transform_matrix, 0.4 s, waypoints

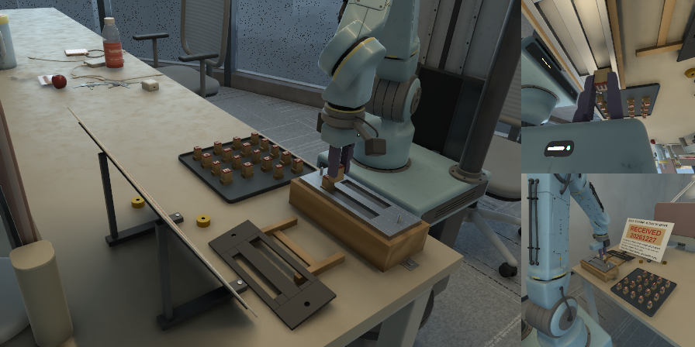R 427 174 862, -1 0 -100, 100 -1 -1, 17. Camera 930 608 1211, -54 -69 -49, -80 59 5
matrix: 0.014 1.000 -0.010 0.427 1.000 -0.014 0.001 0.174 0.001 -0.010 -1.000 0.862; gripper: 0.017

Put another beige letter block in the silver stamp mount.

matrix: 0.013 1.000 -0.011 0.426 1.000 -0.013 0.003 0.173 0.003 -0.011 -1.000 0.842; gripper: 0.009
